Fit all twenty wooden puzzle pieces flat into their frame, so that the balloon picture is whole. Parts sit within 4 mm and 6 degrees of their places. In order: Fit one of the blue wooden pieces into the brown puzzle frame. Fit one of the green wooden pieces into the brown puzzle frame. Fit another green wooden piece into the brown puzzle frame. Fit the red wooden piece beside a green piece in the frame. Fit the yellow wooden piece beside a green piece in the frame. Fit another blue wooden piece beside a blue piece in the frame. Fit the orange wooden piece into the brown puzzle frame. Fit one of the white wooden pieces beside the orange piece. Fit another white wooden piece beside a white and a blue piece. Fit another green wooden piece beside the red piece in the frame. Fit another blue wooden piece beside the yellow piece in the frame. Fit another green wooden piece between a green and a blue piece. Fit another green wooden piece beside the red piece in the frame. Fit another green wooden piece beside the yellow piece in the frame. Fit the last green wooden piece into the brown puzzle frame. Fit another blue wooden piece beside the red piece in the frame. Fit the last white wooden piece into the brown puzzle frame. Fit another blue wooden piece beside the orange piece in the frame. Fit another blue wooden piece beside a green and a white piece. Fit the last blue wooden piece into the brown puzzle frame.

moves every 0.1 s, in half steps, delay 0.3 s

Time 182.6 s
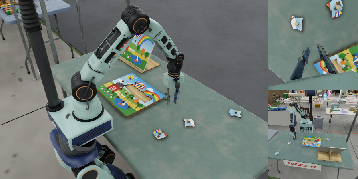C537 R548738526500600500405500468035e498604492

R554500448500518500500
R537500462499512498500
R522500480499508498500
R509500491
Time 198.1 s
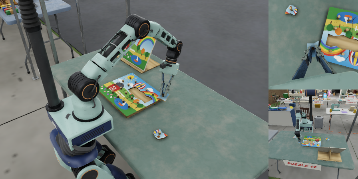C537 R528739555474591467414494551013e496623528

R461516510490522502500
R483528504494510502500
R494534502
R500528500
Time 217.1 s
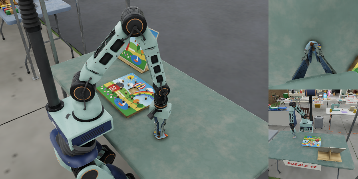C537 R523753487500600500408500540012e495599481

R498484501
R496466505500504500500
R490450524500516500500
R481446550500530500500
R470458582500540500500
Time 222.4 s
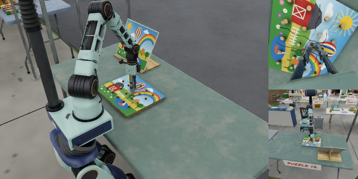C537 R489750583500600500528500596034e455610542

R500480500
R500460500500496500500
R500440500500488500500
R500422500500474500500
R502402499500458500500
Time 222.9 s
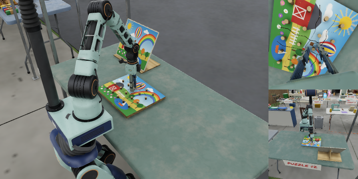C537 R489747583500600500527500596035e454607540

R503390498500448500500
R504382499500442500500
R506380501497442500500
R507380500497442500500
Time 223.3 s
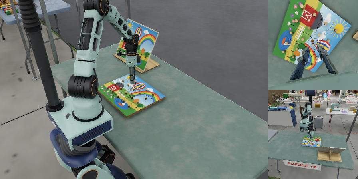C537 R489729583500600501504499600034e452597528

R510382500498442501500
R514380500498442501500
R517396500498448501500
R527418503500454500500
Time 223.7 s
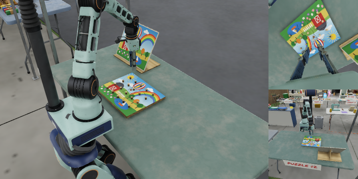C537 R490703583500600500461500592034e451589515

R534448503500464500500
R537478504498474501500
R530496501497484500500
R516502501
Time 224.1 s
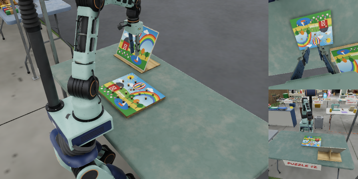C537 R494682583500600501431499572035e452587510

R503500500500498500500
hold
hold
hold
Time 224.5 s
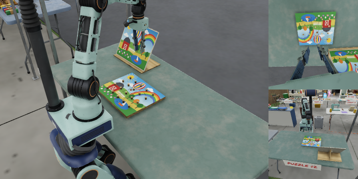C537 R500681583500600500424500565035e454588512

hold
hold
hold
hold
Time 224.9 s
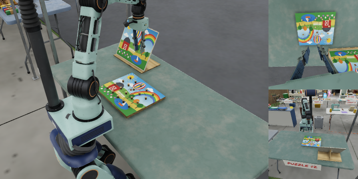C537 R499681583500600500424500564035e454588512

hold
hold
hold
hold
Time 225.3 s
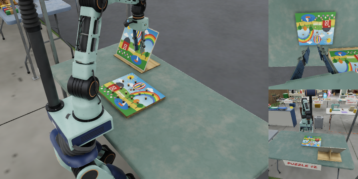C537 R499681583500600500424500564035e454588512

done
